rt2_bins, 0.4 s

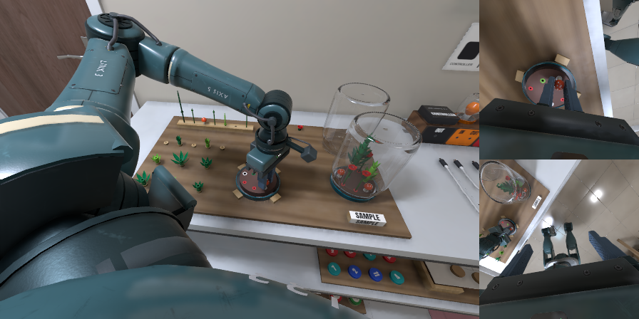R 408 -85 1274, 0 0 -100, 0 -100 0, 110. L 373 266 883, 0 0 -100, -100 -9 0, 19. Base. Head 47 44. Camera 85 60 1298, 49 52 -70, 73 -69 0

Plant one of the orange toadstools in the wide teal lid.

0 128 128 128 128 128 128 0 128 128 120 128 128 128 216 128 128 128 128 128
